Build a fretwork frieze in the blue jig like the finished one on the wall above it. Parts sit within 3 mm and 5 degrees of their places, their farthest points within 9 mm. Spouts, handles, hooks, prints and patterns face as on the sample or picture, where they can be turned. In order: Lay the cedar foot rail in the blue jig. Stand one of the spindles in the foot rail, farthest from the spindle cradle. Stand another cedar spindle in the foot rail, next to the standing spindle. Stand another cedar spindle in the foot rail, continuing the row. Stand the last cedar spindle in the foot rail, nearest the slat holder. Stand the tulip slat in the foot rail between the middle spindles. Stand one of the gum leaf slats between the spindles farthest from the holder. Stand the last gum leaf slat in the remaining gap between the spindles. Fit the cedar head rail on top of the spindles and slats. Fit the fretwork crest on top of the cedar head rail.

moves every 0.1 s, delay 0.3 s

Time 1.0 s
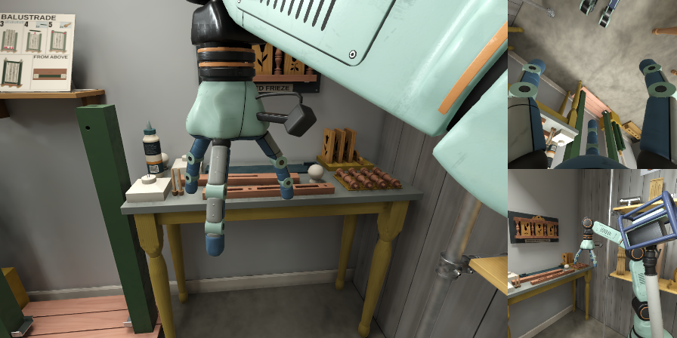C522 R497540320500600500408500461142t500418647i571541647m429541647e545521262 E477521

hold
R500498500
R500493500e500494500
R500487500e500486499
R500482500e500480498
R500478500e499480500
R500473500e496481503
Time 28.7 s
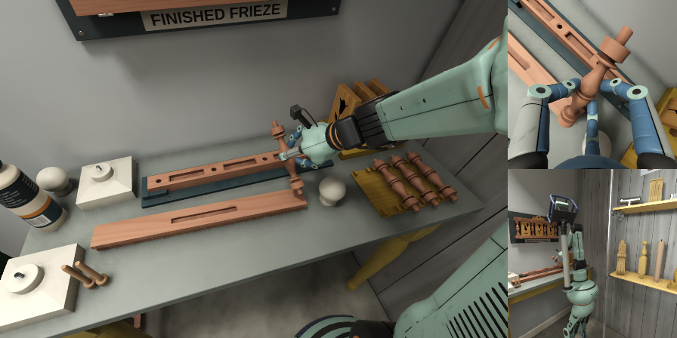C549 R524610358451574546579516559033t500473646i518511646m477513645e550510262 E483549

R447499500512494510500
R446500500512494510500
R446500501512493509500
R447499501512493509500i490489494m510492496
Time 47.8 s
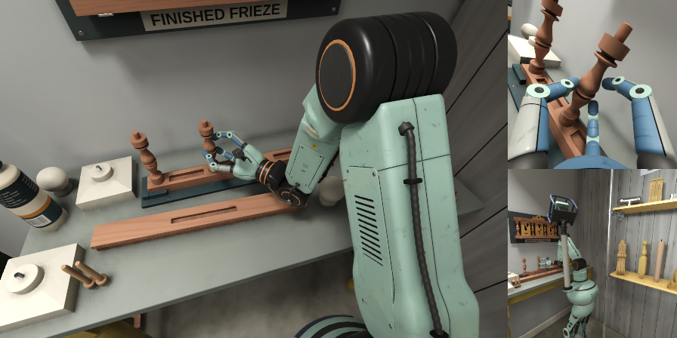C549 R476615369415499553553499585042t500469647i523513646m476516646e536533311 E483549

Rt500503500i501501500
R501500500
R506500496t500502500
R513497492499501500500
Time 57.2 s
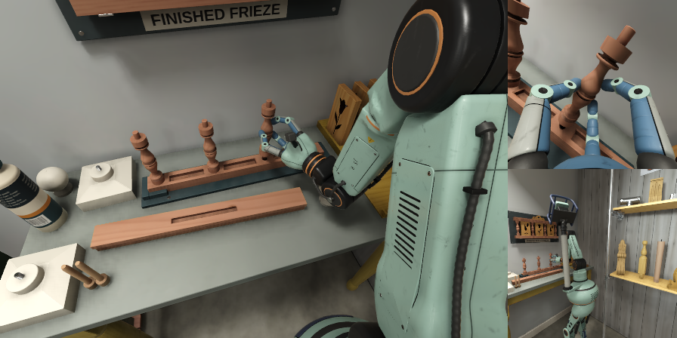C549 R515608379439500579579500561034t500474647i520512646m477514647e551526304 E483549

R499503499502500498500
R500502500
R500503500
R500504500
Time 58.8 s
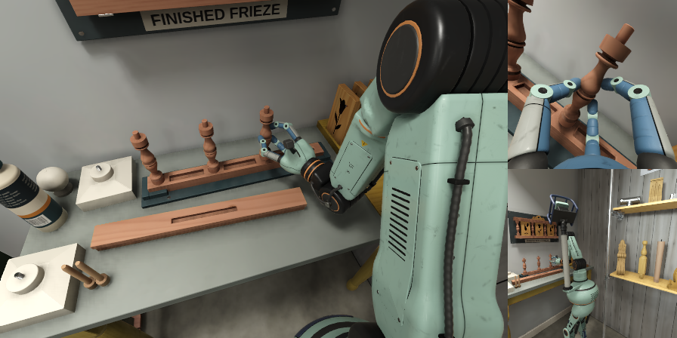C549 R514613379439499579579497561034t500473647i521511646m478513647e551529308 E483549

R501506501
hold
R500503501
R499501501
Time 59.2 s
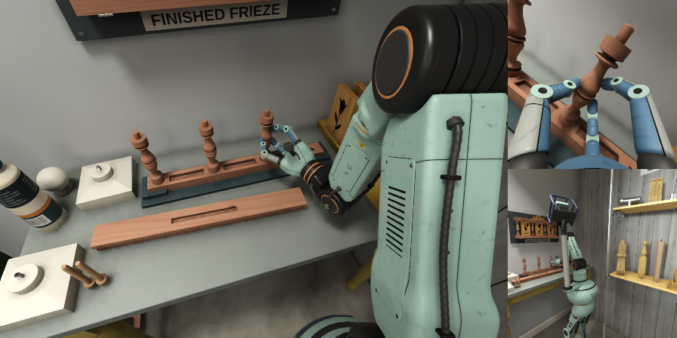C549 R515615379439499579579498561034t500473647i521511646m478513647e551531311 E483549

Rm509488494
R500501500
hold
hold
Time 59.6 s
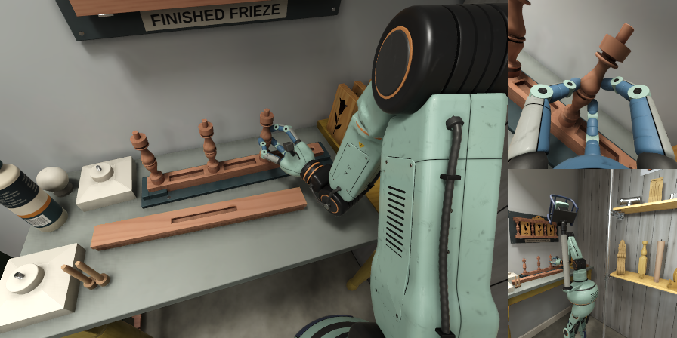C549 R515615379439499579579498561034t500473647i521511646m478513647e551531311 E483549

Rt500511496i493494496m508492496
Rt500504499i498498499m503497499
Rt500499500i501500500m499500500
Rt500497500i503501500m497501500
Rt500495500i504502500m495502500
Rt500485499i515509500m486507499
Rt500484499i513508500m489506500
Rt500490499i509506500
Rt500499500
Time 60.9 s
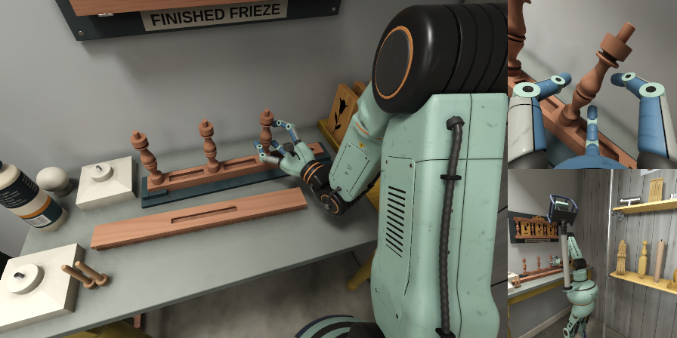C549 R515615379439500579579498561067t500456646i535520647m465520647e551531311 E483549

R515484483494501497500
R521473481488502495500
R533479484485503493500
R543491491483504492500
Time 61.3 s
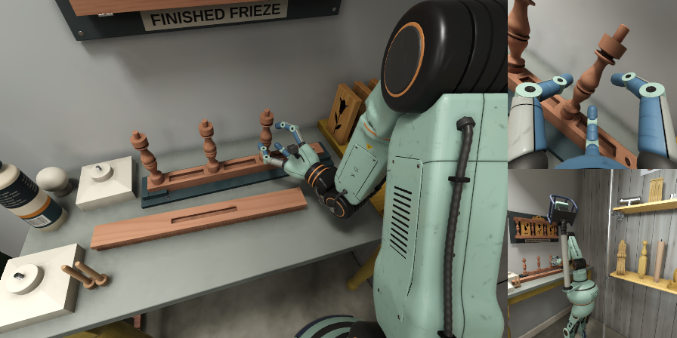C549 R518614375439502579579498561065t500459646i535520647m465520647e552530309 E483549

R550501498483504492500
R552506501483504492500
R552508501483504492500
R552507501483504491500
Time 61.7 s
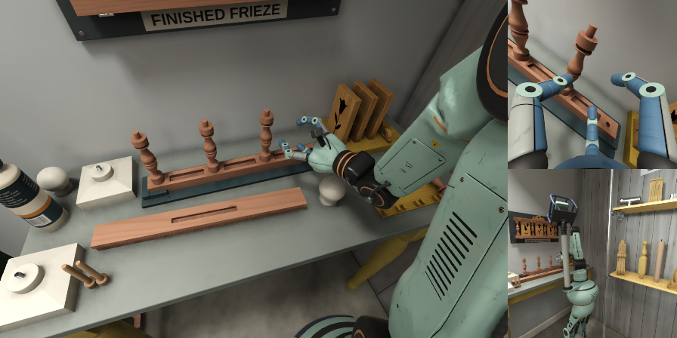C549 R531608370443523579582502558065t500459646i535520647m465520647e556516285 E483549

R551507501483504491500
R551507502483504491500
R552508502483504492500
R551508501483504492500
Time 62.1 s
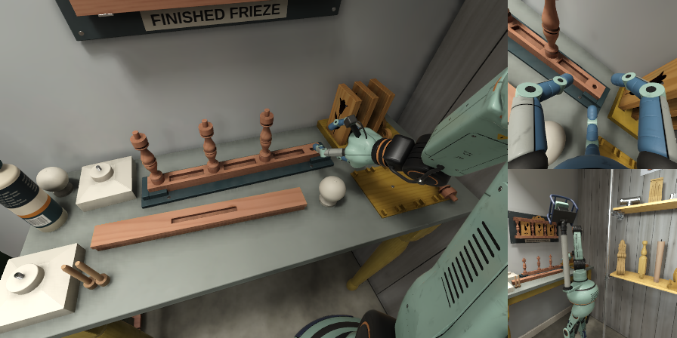C549 R556612370453552572586506552065t500459646i535520647m465520647e559513277 E483549

R552509501483504491500
R552509502483504491500
R550510502483504492500
R551511502482504492500
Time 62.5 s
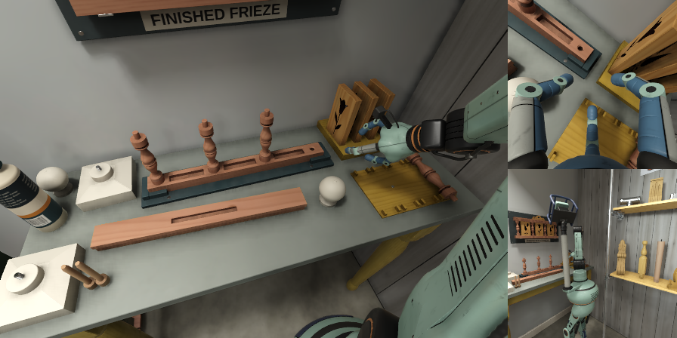C549 R580616370465574558589507545065t500459646i535520647m465520647e563514279 E483549

R550512502483503492500
R551513502483503491500
R551515502483503491500
R549516502483504492500
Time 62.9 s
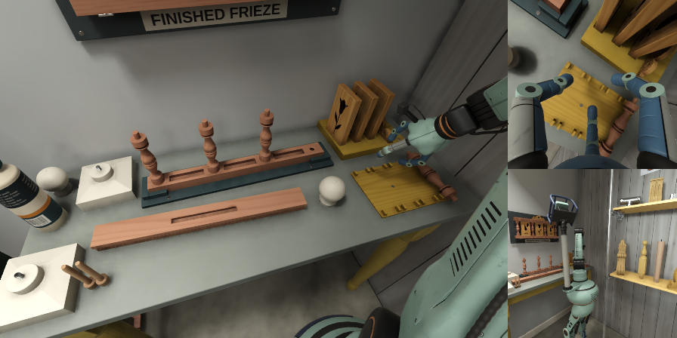C549 R603620370478590539593506537065t500459646i535520647m465520647e571518286 E483549

R548516501483504492500
R544516501484503492500
R533513501488502494500
R520509501492501496500
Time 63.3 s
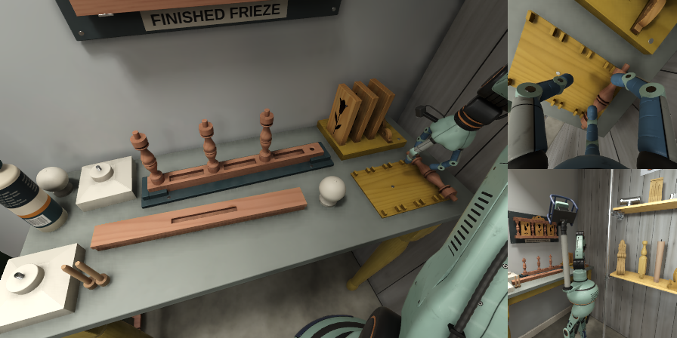C549 R624626370490598519595504532065t500459646i535520647m465520647e581527297 E483549

R509505500
hold
hold
hold
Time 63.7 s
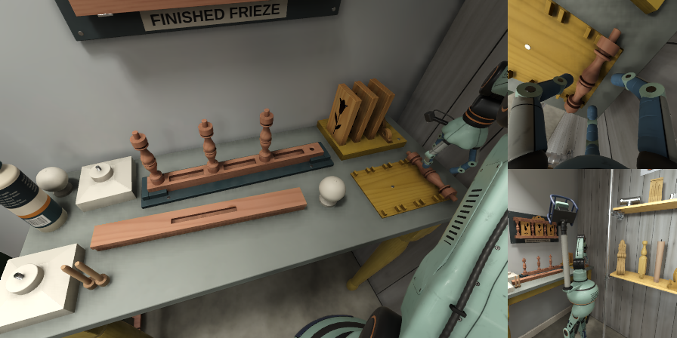C549 R640631370500600501596500527065t500459646i535520647m465520647e589537306 E483549

hold
R498505501t500504500i496498500m504498500
R498510501t500503500i495498499m505497499
R498516500t500503500i497499500m503498500
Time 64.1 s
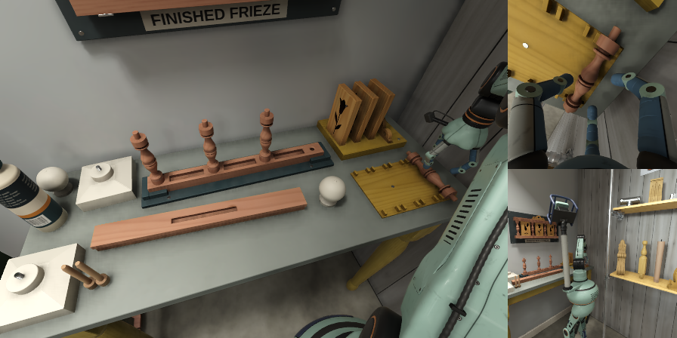C549 R640631370500600501596500528065t500459646i535520647m465520647e590537306 E483549

R499518500499501500500t500504499i495497499m505497499
R500515500t500501500i500500501m501500500
R500511500500500500500i501500500m499500500
Rm498501500
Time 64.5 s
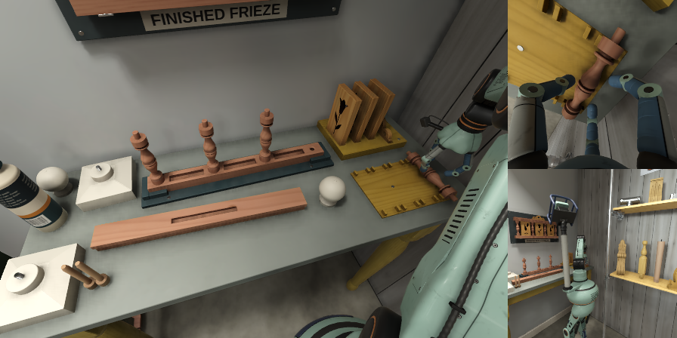C549 R639636370500600500596500527057t500463646i531518646m468518647e590538307 E483549

hold
R500500500
hold
Rt500505500i496498500m504498500
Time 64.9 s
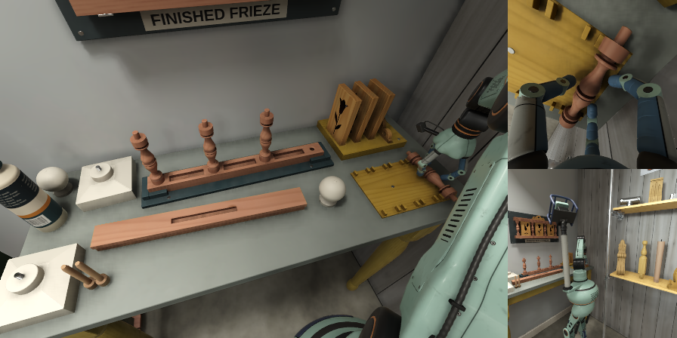C549 R639640370500600500596500527056t500464646i531518646m469518646e591540309 E483549

hold
Rm504498500
Rt500504500i496498500m504498500
Rt500504500i496498500m504498500
Rt500504500m504498500
Rt500504500i496498500m504498500
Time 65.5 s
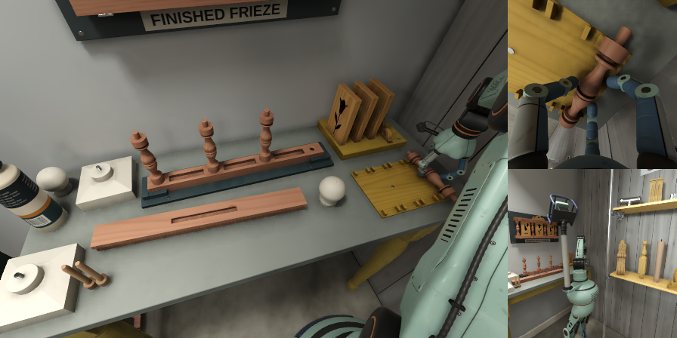C549 R639640370500600500596500527049t500468646i528516646m472516646e591540309 E483549

Rt500499500i496498500m499500500
Rt500499500
Ri496498500
Ri496498500
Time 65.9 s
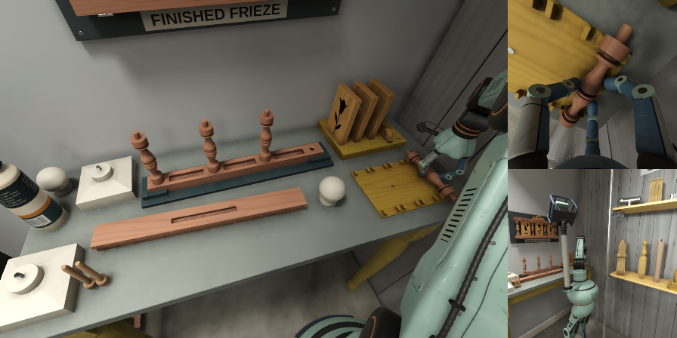C549 R639640370500600500596500527041t500472647i524514646m475515647e591540309 E483549

Ri496498500
Rt500503499i497498499m504497499
Rt500507498i493495496m509494497
Rt500511496i488492493m514492494
Ri488492494
R500498500t500507498i493495497m507495498
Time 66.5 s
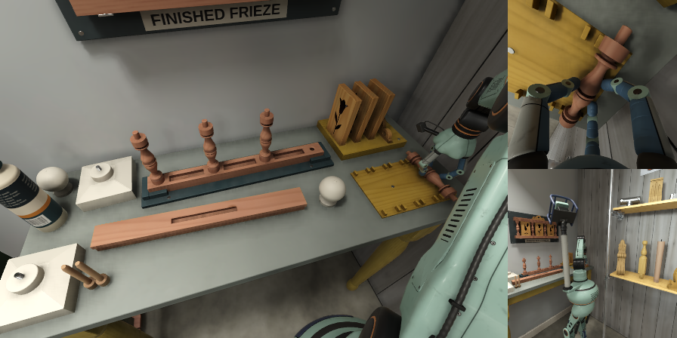C549 R639640370500600500596500527039t500471646i520512647m474515647e591540309 E483549

R500492500
R499484500501500501500
R494473501506498503500
R489465502511497506500
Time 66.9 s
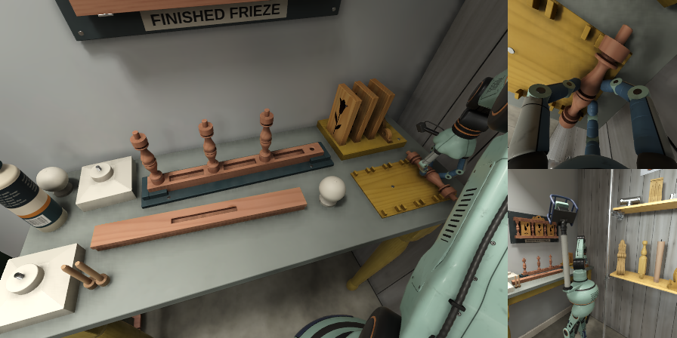C549 R639640370500600500596500527035t500473646i518511646m477514645e591540309 E483549

R484464502514496509500
R480468503515495510500i493494497m508495497
R476473505515495510500t500509497i492493496m509494496
R473477506516495510500t500510496i491492495m511493495
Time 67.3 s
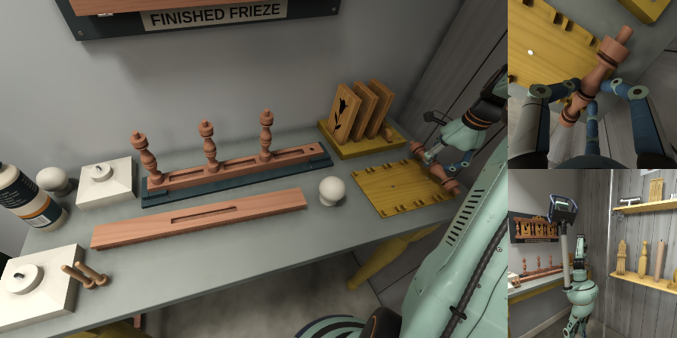C549 R637631370497600506596501529035t500473646i518512646m476514646e588534303 E483549

R470482506516495510500i490492495
R466486507515495510500
R463491507515495510500
R462494508516495510500
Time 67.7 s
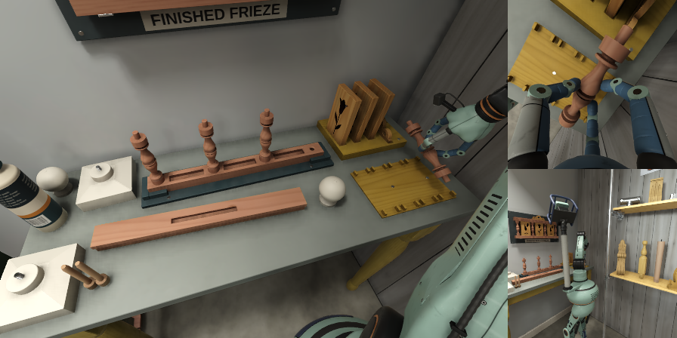C549 R626617373480593530592508538035t500473646i519511646m477514646e584527295 E483549

R461496509516495510500
R461497509516494510500
R462497508515494510500
R462497508515495510500
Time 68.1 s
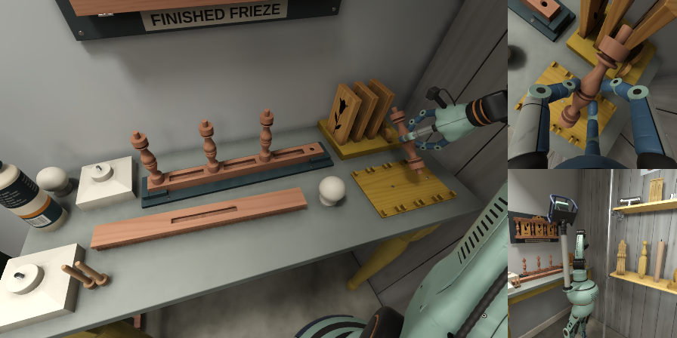C549 R610612377464580548588511547034t500473646i518511646m477514646e580522290 E483549

R461497508516495510500
R461497509516495510500
R462497509515495510500
R461497509516495510500
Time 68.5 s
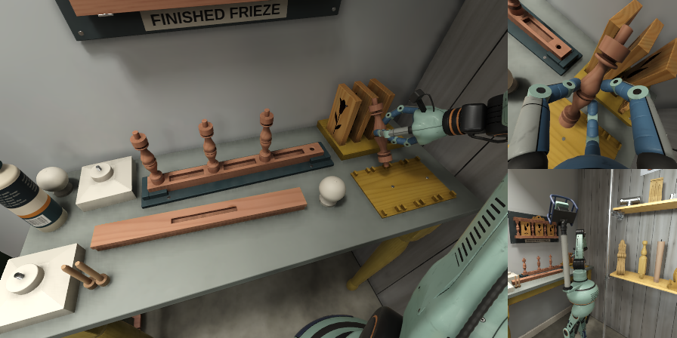C549 R592609381449561561582511557034t500473646i518511646m477514646e577521290 E483549

R460498509516494510500
R460498509516494510500
R460498509516495510500
R463500509515495510500
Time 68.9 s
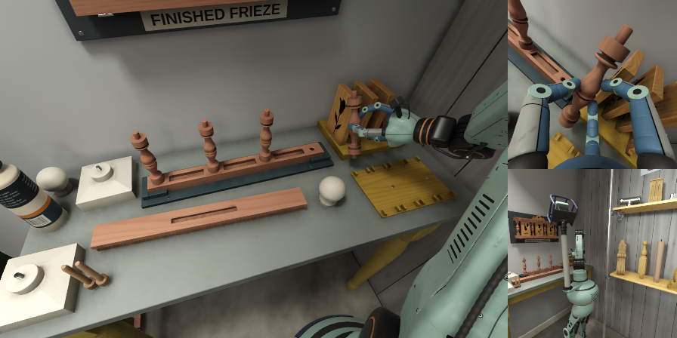C549 R574607385437536569576508565034t500473646i518511646m477514646e576523294 E483549

R474506506512496508500
R485511504510497506500t500510496i491491495
R494508501506498504500t500509497i493493496m507494497
R499503500t500507498i495494498m505495498
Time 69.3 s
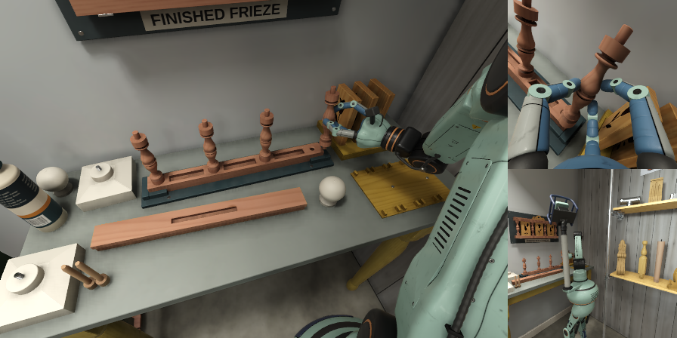C549 R557606389428511569569503572034t500473646i518511646m477514646e575529303 E483549

hold
Ri495494497
Ri494494497
hold
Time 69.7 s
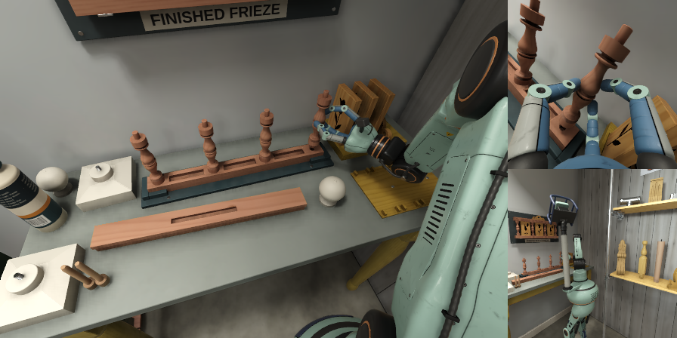C549 R553608390426499567567500574035t500473646i519511646m477514646e577535310 E483549

hold
R501502500
R501505500501500500500
R501506500
R500506500
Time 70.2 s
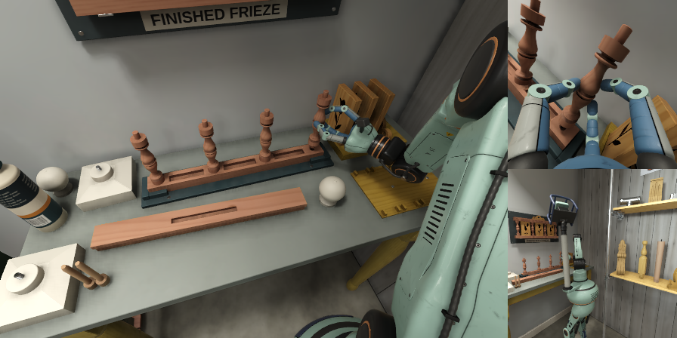C549 R553608390426500567567500574035t500473646i519511646m477514646e577535310 E483549

R500506500
R500506500
R500505500
R500504500t501510496i493493496m506495497
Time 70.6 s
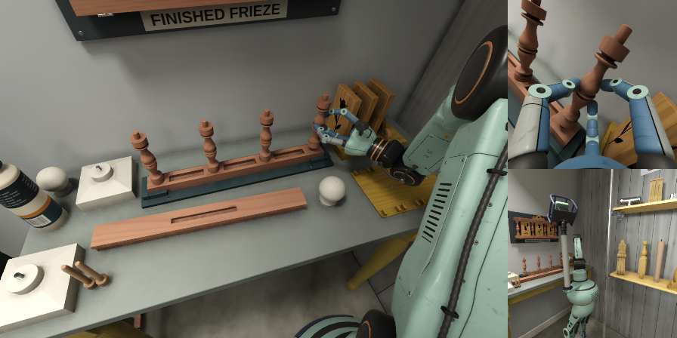C549 R554611390426499567567499574035t500473646i519511646m477514646e578536311 E483549

R500503500t501511496i491493496m507494497
Rt501512495i490492494m509493496
hold
Rt501511496
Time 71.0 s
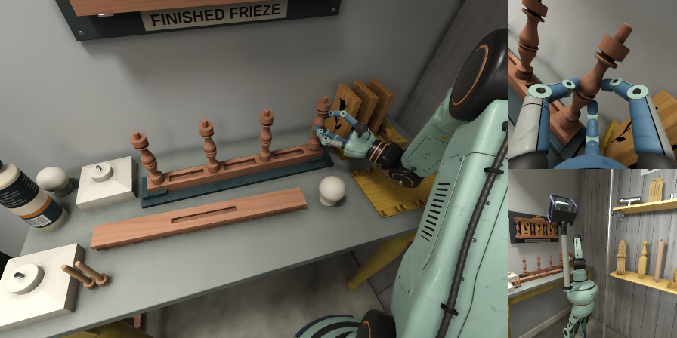C549 R554612390426499567567499574035t500473646i519511646m477514646e578538313 E483549

R500502500t501511496i490492495m508493496
R500505500
R500508501
R500509501499500500500
R500509501
hold
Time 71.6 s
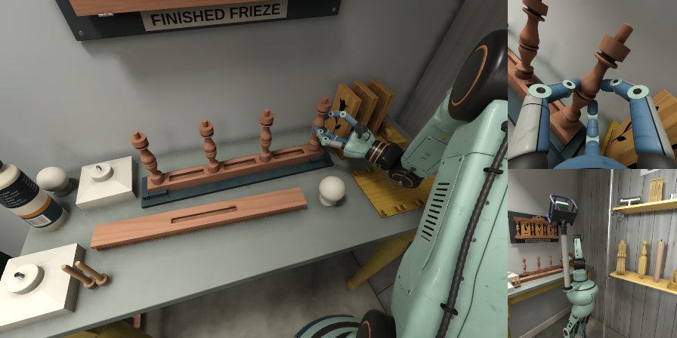C549 R554613390426499567567499574034t500473646i519511646m478514646e579538313 E483549

R500503500499500499500t501511496m506493497
R500502500
R500500500
hold
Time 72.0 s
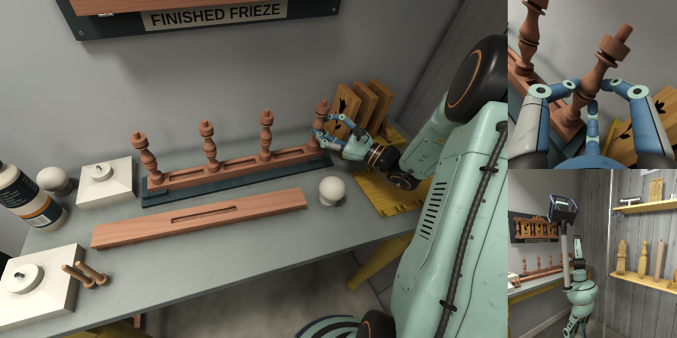C549 R554615390426498567567500574034t500473646i519511646m478513645e579540315 E483549

hold
hold
Rt501507497i493494497m504495498
Rt500502499i498499499m501499499
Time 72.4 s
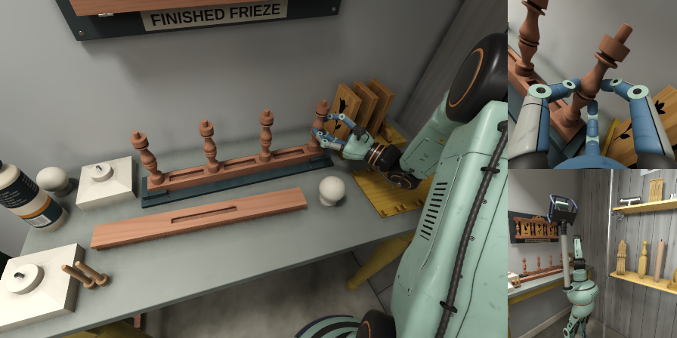C549 R554615390426499567567500574034t500473646i519511646m477514646e579539314 E483549

Rt500499500i501501500m499501500
Rt500497500i503502500m497502500
Rt500494500i508504500m494503500
Rt500486500i517509500m488506500
Rt500487501i513508501m491505501
Rt500494501m494503501
Ri503502500
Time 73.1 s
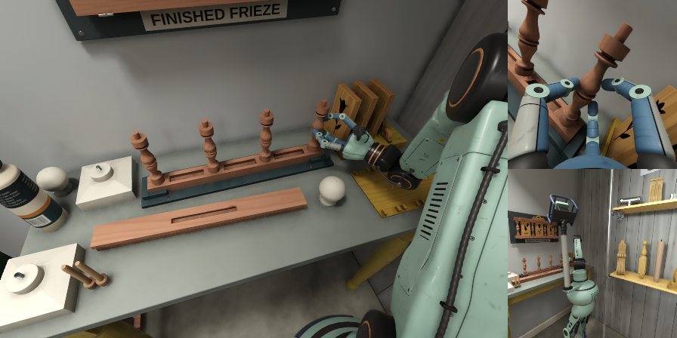C549 R554615390426500567567500574039t500470646i521512646m476515646e579539314 E483549

Rt500502500i501500500
R501500499
R506500494
R511497490501498498500
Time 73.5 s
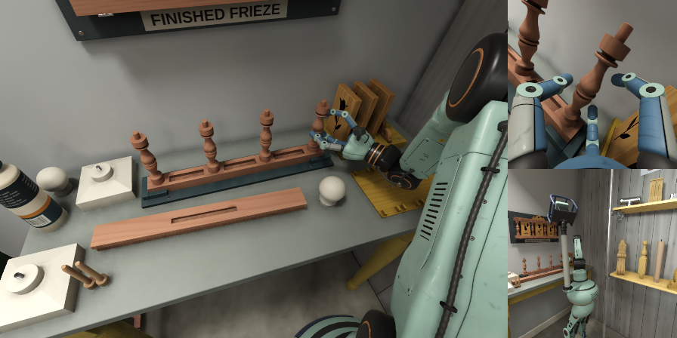C549 R554615390426500567567500574065t500459647i535520647m466520647e579539314 E483549

R513491490504494494500
R512487491507490490500
R510485493508489488500
R509484495508488488500
